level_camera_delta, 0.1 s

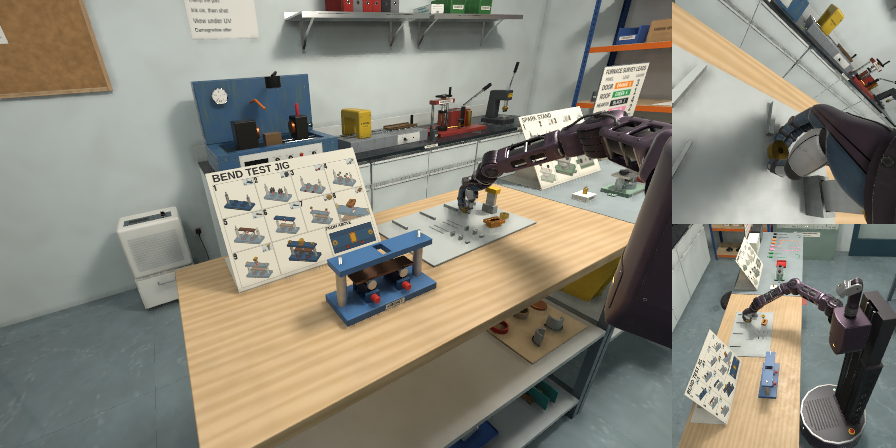R 416 449 1016, 0 100 -1, -14 1 99, 22, tips 13 20 105, 21 55 106, 5 55 105, -8 34 53, -18 33 49. Base. Camera 472, -3 43 90, 100 6 0

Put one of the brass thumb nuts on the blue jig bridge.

R498495500500500500485t501506499i499496499m500497499r500500498l500500498 B500500500
